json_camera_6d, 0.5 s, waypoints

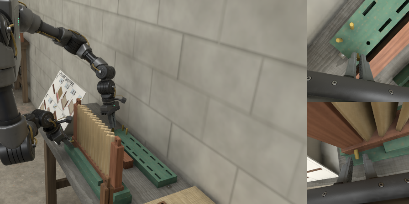R -404 188 1442, 32 57 76, 50 58 -65, 24. L -215 123 1627, 14 96 24, -45 28 -85, 8. Base. Camera 790, 10 -93 -35
{"right": {"position": [-0.404, 0.188, 1.442], "rotation": [0.807, -0.582, 0.100, 0.497, 0.579, -0.646], "gripper": 0.024}, "left": {"position": [-0.215, 0.123, 1.627], "rotation": [0.881, -0.005, -0.473, -0.452, 0.280, -0.847], "gripper": 0.008}, "base": [0.000, 0.000, 0.000]}

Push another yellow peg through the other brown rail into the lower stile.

{"right": {"position": [-0.419, 0.147, 1.382], "rotation": [0.702, -0.704, 0.106, 0.645, 0.565, -0.515], "gripper": 0.028}, "left": {"position": [-0.212, 0.047, 1.570], "rotation": [0.865, -0.066, -0.497, -0.478, 0.189, -0.858], "gripper": 0.000}, "base": [0.000, 0.000, 0.000]}
